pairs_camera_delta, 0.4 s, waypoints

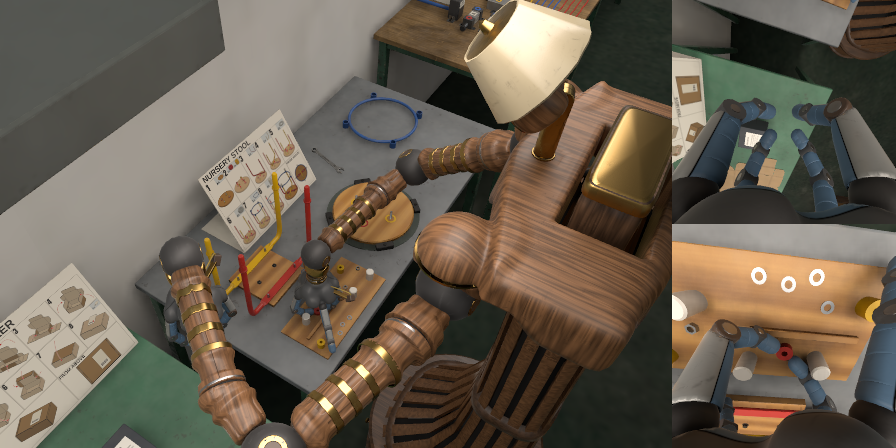R -56 269 1844, 0 66 75, -95 23 -21, 24, tips 0 -21 162, 146 0 157, 0 22 163, -145 0 158. L -297 249 1359, -1 66 75, 89 -34 31, 39, tips 0 30 179, 30 0 179, 0 -29 179, -29 0 179. Base. Camera 1579, 1 -66 -75

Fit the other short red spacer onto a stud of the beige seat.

R: position x=+0 y=+1 z=+0 rotation rx=+0.0 ry=-0.1 rz=+0.2 grip=-20 thumb thumb_x=+0 thumb_y=+3 thumb_z=-1 index index_x=-2 index_y=+0 index_z=+2 middle middle_x=+0 middle_y=-6 middle_z=-2 ring ring_x=+1 ring_y=+0 ring_z=+1 | L: position x=+0 y=+0 z=+0 grip=+1 thumb thumb_x=+0 thumb_y=+0 thumb_z=+1 index index_x=+0 index_y=+0 index_z=+0 middle middle_x=+0 middle_y=+0 middle_z=+0 ring ring_x=+0 ring_y=+0 ring_z=+0 | base forward=+0 left=+0 turn_left=+0.0
